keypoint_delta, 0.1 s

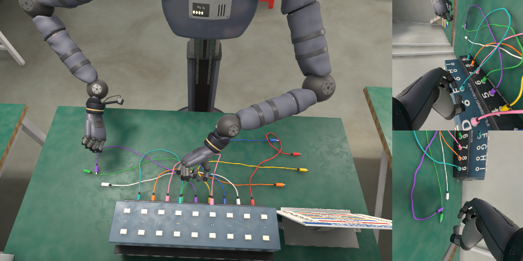R -386 860 404, -59 72 -37, 54 0 -84, 10, tips 17 29 106, 18 65 108, 7 43 74, -10 40 66, -21 39 60. L 4 794 246, -1 68 -74, 100 1 -1, 10, tips 18 -29 106, 18 -65 107, 6 -43 74, -10 -40 66, -21 -39 59. Base. Camera 1760, 2 87 49, 100 -2 0

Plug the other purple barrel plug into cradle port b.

R493503501513501475521500481t500500501m500500500r500500499l500500500 L538497525517501505527500498t501500500i500500500m500500500r500500500l500500501 B500500500
